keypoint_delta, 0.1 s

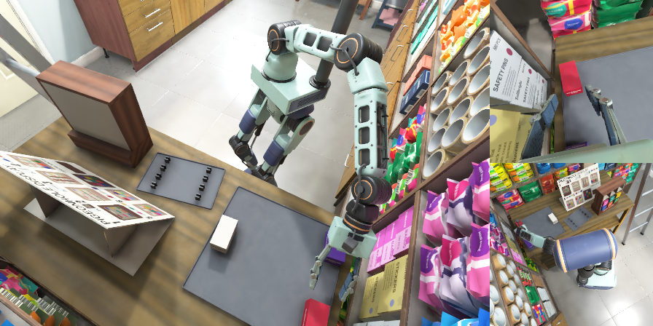R 270 710 114, -22 76 -61, -94 1 35, 67. Base. Camera 1656, 6 82 57, 100 -7 0

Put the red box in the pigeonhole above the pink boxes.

R493518487499500501499500501 B500500500
